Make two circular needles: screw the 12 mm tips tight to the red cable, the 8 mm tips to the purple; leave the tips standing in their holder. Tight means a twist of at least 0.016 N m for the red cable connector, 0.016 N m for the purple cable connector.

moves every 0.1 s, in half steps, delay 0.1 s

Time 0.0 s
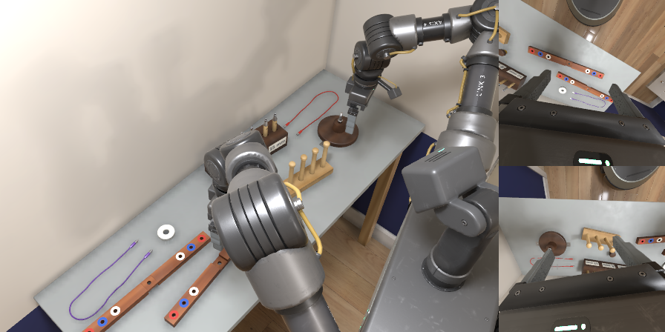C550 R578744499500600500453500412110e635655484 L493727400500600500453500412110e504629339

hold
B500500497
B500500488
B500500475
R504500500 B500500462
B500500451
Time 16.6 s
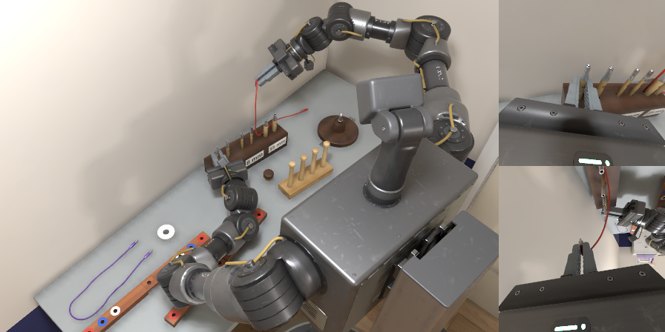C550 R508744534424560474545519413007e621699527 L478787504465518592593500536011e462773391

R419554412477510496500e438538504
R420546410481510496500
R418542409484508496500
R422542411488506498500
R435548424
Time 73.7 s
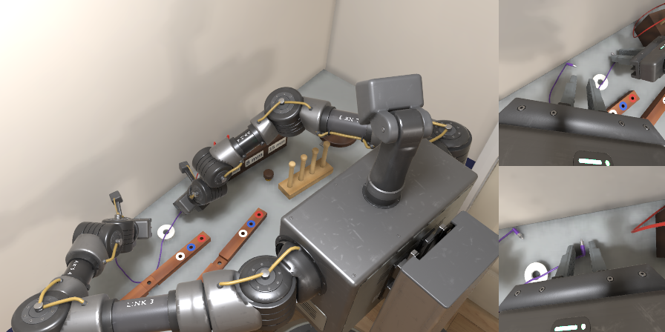C550 R452806471455582536563500578026e527719478 L426783439498577564600500503021e415708336

R500504500 L501500498
hold
hold
R500500500500498500474
hold
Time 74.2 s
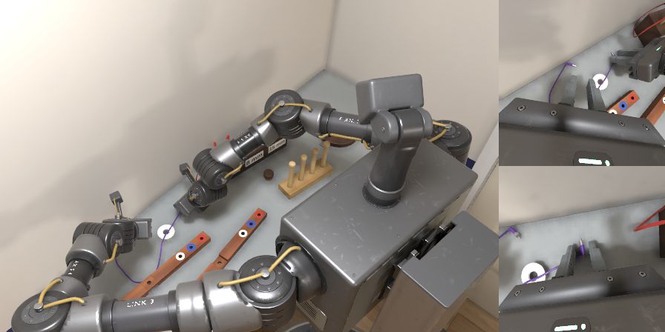C550 R452807471455582536563500578026e527720478 L426784438498577564600500503021e415709336

hold
hold
hold
hold
hold
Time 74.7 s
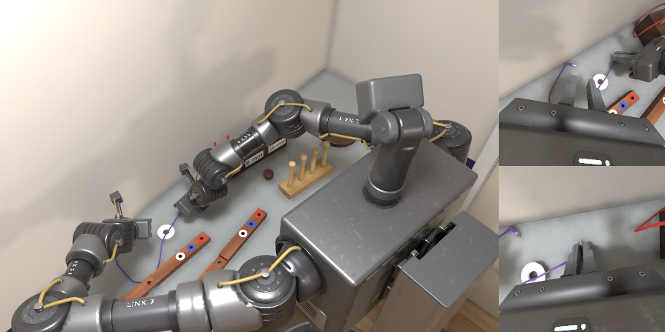C550 R452807471455582536562500578007e527720479 L426784438498577564600500503021e415709336

hold
hold
hold
hold
hold
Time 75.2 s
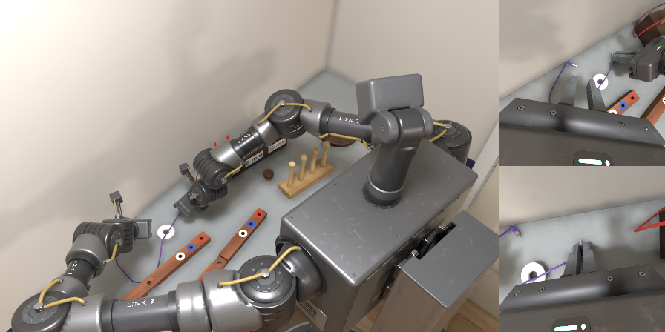C550 R452807471455582536562500578007e527720479 L426784438498577564600500503021e415709336

hold
hold
hold
R502470501500502500500
R503438499499504502500
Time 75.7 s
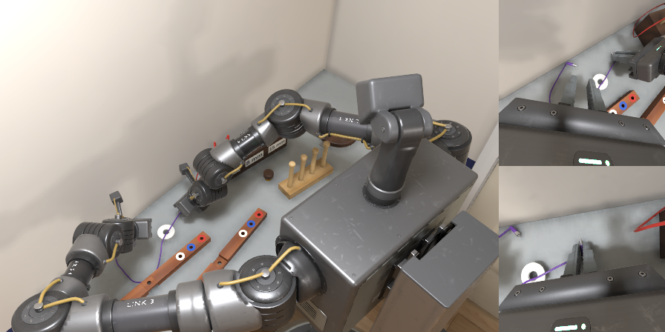C550 R452807471455582536562500578007e527720479 L426784438498577564600500503021e415709336

R502404492494510506500
R505388482490516510500
R508380470485522514500
R509384459481526517500e498436503
R512386454479528520500e494416494
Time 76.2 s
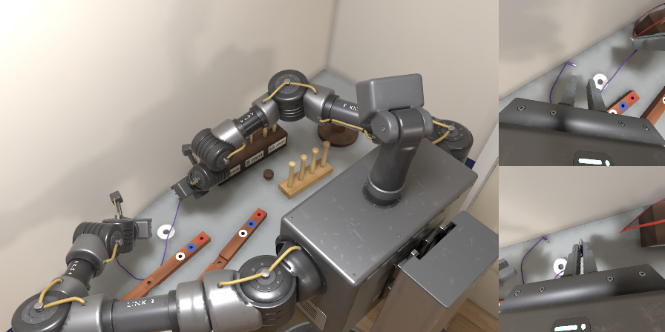C550 R453782467453581535571511570007e528708482 L426784438498577564600500503021e415709336

R515386453476530521500e496390486
R522390457474532522500e504378484
R528388463471536523500e514370483
R536394473470538524500e527368485
R543396481467538525500e540372491
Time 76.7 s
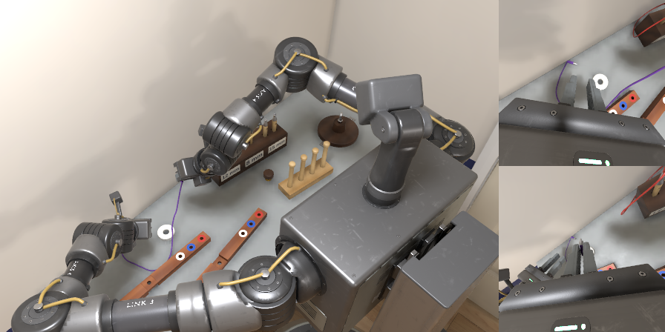C550 R459752456446578531582541540007e530675479 L426784438498577564600500503021e415708336

R550400489465538524500e554380499
R553402496465538524500e562396508
R556402502464538523500e572402511
R560404504463538525500e579408515
R562404505461538524500e584422523
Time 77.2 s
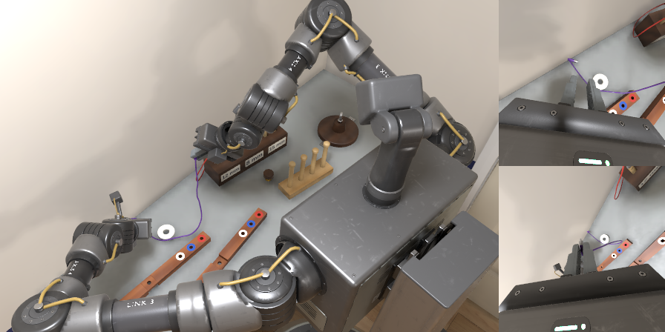C550 R472727456439574527577564498007e546649481 L426784438498577564600500503021e415709336

R562406505461536524500e584438527
R561406507459536523500e589448530
R561408510459536523500e592454529
R559410513458536522500e595462531
R556414516458536522500e595470531
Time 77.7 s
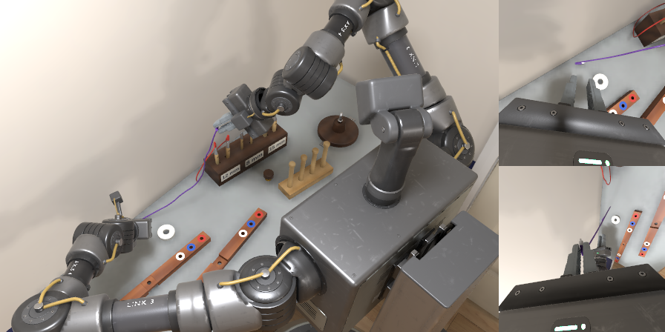C550 R485707457433570523558570458007e563638487 L426784438498577564600500503021e415709336

R547428522456534521500e587484534
R538450526460532518500
R524472527469524514500
R512488523478516510500
R502496513487508506500
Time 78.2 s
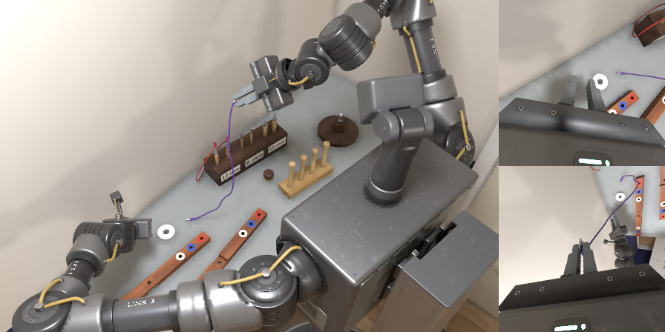C550 R495693464427566518532556424007e583635496 L427783438498577564600500503021e415709336

hold
hold
R501498498
hold
hold
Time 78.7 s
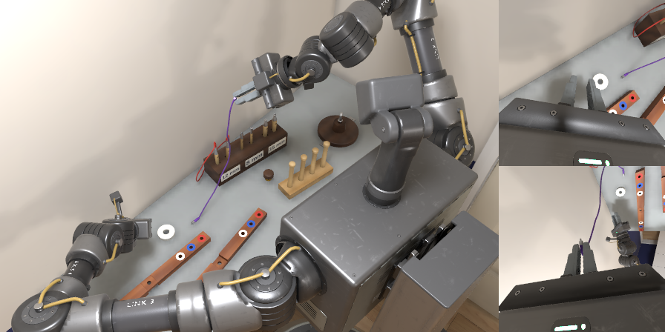C550 R495693464427566518530555422007e584636497 L426784438498577564600500503021e415708336

hold
hold
hold
hold
hold
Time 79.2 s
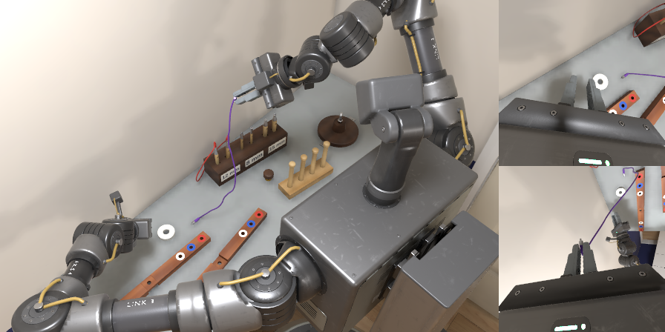C550 R495693464427566518530555422007e584636497 L426784438498577564600500503021e415708336

hold
hold
hold
hold
hold
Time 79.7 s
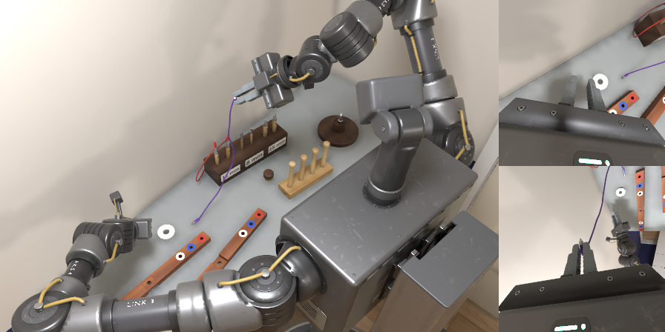C550 R495693464427566518530555422007e584636497 L426784438498577564600500503021e415708336

hold
hold
hold
hold
hold
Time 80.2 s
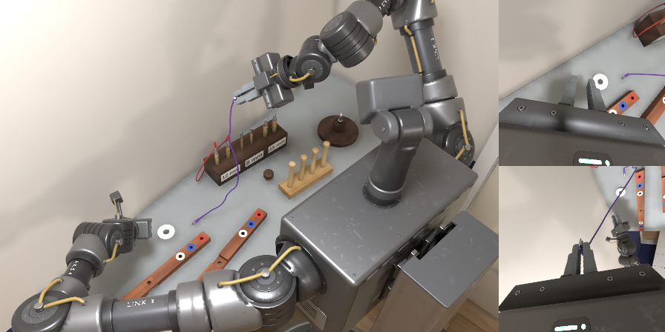C550 R495693464427566518530555422007e584636497 L426784438498577564600500503021e415708336

hold
hold
hold
hold
hold
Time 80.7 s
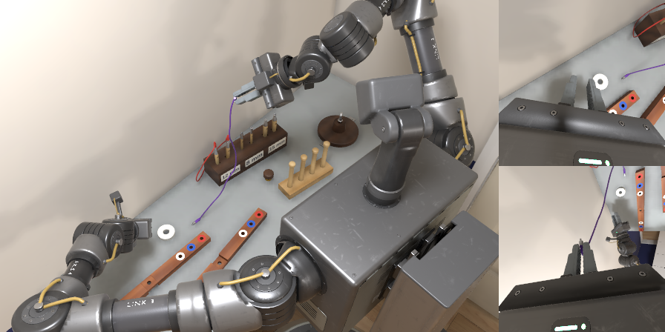C550 R495693464427566518530555422007e584636497 L426784438498577564600500503021e415708336

hold
hold
hold
hold
hold
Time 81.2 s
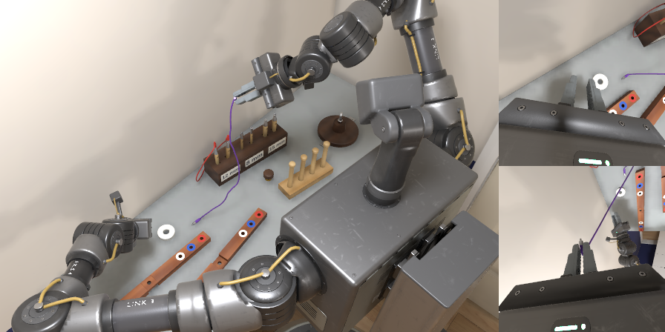C550 R495693464427566518530555422007e584636497 L426784438498577564600500503021e415708336

hold
hold
hold
hold
hold
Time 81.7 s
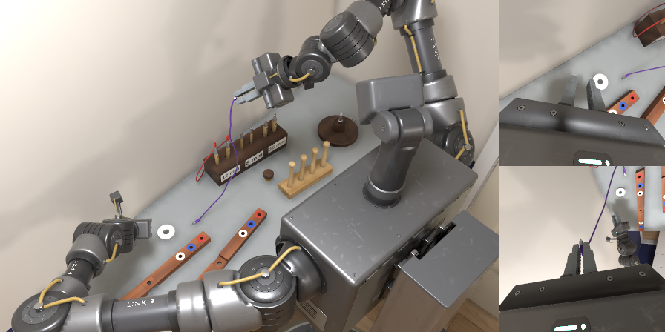C550 R495693464427566518530555422007e584636497 L426784438498577564600500503021e415708336

hold
hold
hold
hold
hold
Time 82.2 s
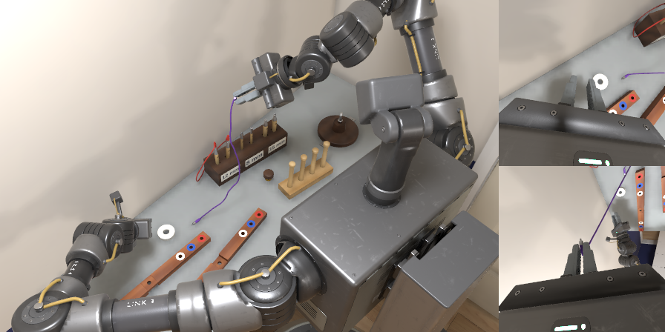C550 R495693464427566518530555422007e584636497 L426784438498577564600500503021e415708336

hold
hold
hold
hold
hold
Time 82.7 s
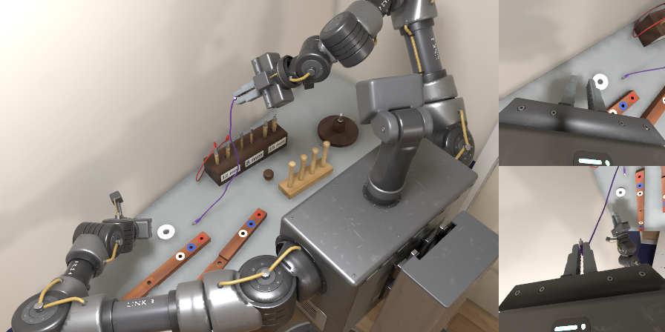C550 R495693464427566518530555422007e584636497 L426784438498577564600500503021e415708336

hold
hold
hold
hold
hold
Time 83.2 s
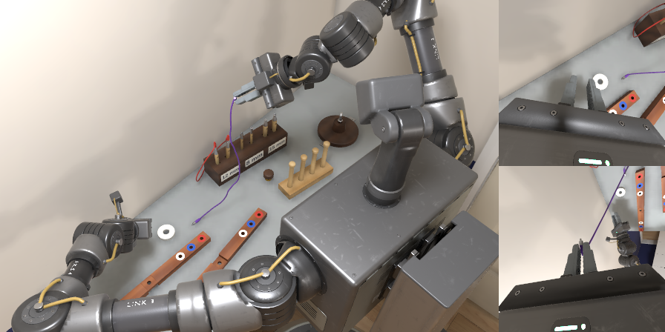C550 R495693464427566518530555422007e584636497 L426784438498577564600500503021e415708336

hold
hold
hold
hold
R500518523492506502500
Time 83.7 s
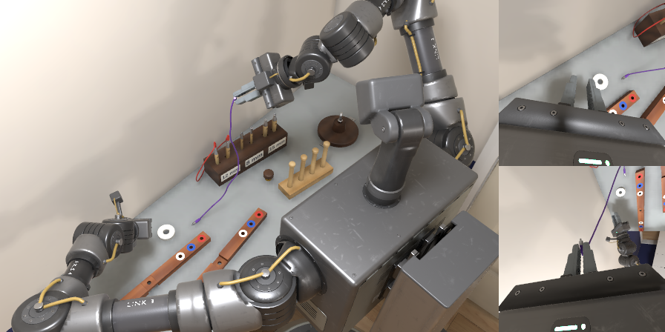C550 R495693464427566518530555422007e584636497 L426784438498577564600500503021e415708336

R501536547483512506500
R501556574473518510500
R501566591468520512500
R501574599465522512500
R501572599465522512500
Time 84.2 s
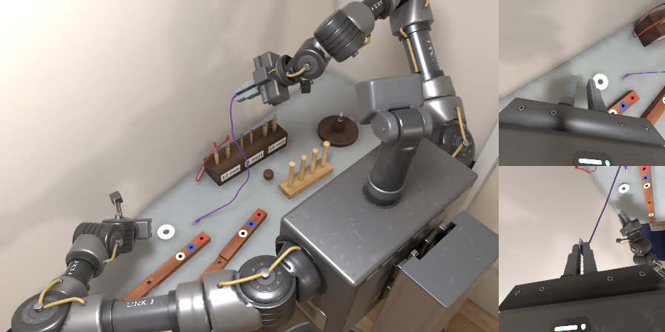C550 R495706481424564514515538409007e590655514 L426784438498577564600500503021e415708336

R490570594467522513500e550608558
R473568591466524515500e538604547
R448562583467522513500
R428556574468520512500
R427564567473516510500
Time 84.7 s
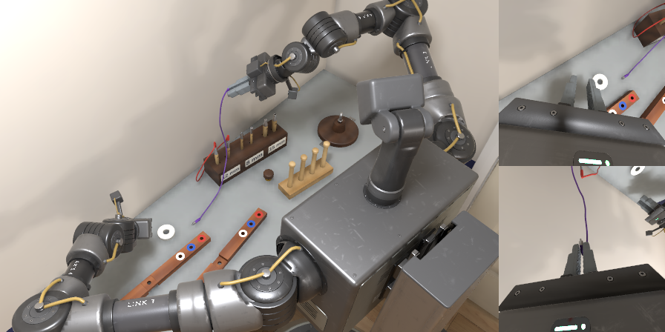C550 R488721501421560511496513401007e597675523 L427783438498577564600500503021e415709336

R442578561479514509500
R480594555487508506500e506582513
R514602547e532578512
R543604538499488502500e561576510
R554604526500474500500e572576507
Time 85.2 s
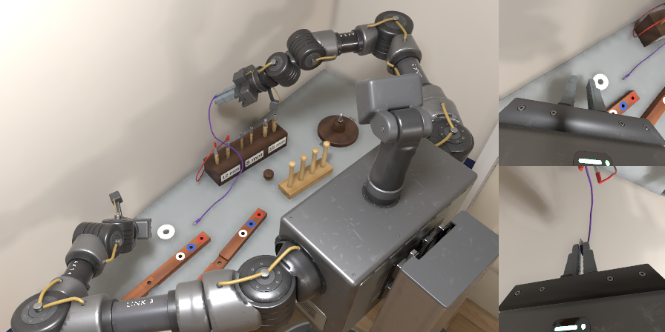C550 R481743515419558510488500401007e596695527 L426784438498577564600500503021e415708336

R558590512502456501500e572556502
R557580501500444500500e554542499
R551560492499440502500e533524498
R542550487499446502500
R529546489500464500500
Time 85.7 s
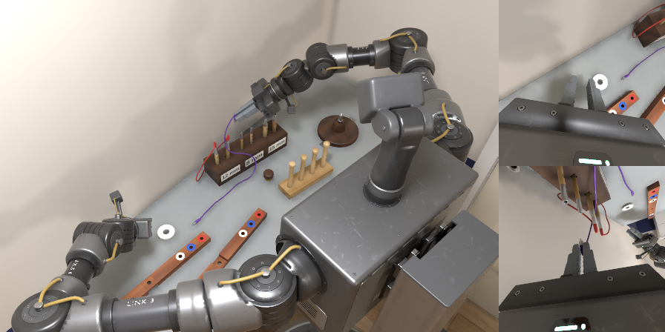C550 R495763517421557477528500404007e610708528 L427783438498577564600500503021e415708336

R513538494500480500500
R505524496
R501510498
hold
hold
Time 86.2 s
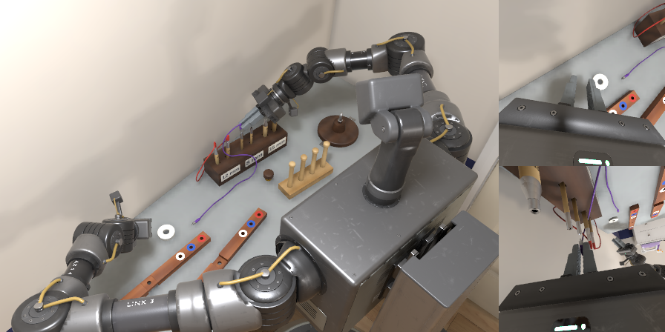C550 R498770516425557467541500409007e610712527 L426783438498577564600500503021e415708336

hold
hold
hold
hold
hold
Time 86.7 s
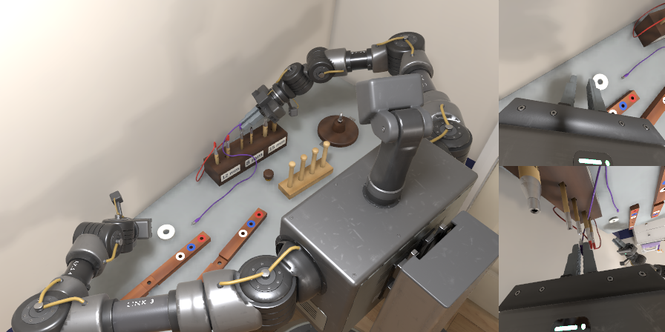C550 R498770516425557467541500409007e610711527 L426784438498577564600500503021e415709336

hold
hold
hold
hold
hold
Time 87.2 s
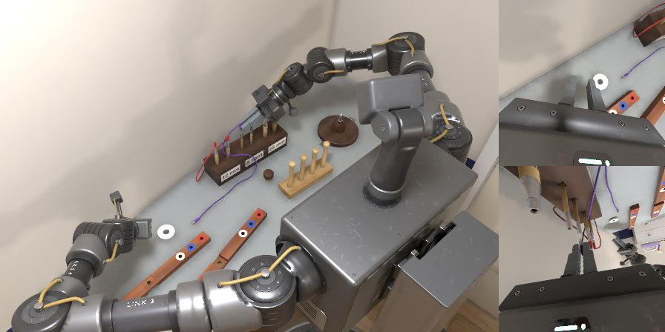C550 R498770516425557467541500409007e610711527 L426784438498577564600500503021e415709336

hold
hold
L520496514
L542490531
L564486548
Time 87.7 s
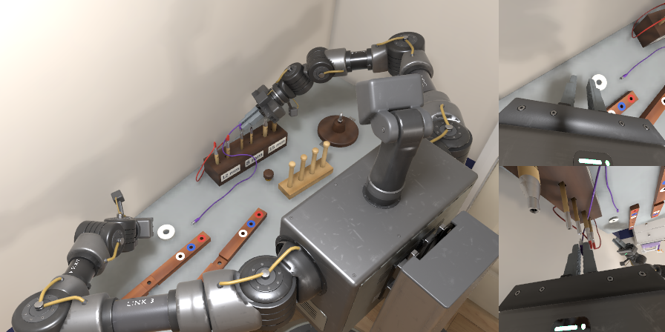C550 R498770516425557467540500409007e610711527 L429783440498577564600500503021e415709337

L575486559e496494583
L582488566502500501500e502494598
L581490567506498501500
L581490567512496502500
L580490569519492504500
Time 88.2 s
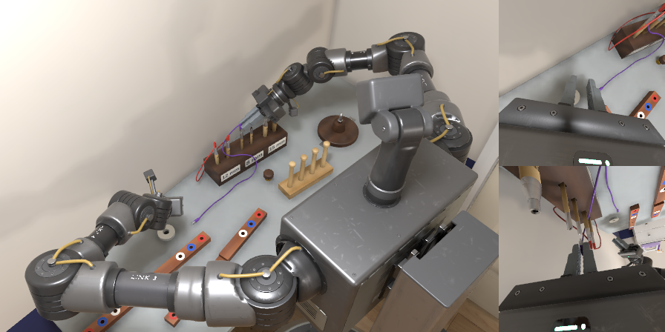C550 R498770516425557467540500409007e610712527 L447780455497575566600500504021e415708357

L580492569525490505500
L580494569530490504500e526562568
L579496568534490505500e530580556
L577498567534490505500
L566498561532490505500e547618531
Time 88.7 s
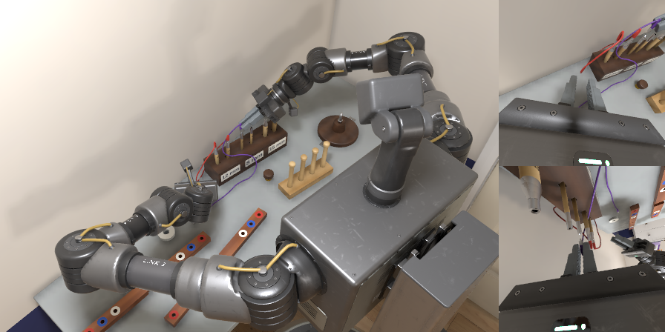C550 R498770516425557467540500409007e610711527 L467779473489558581599503512021e420720376

L557498553529490503500
L549500547528492504500
L550500549528492504500
L553502556529492505500
L557502561529492505500
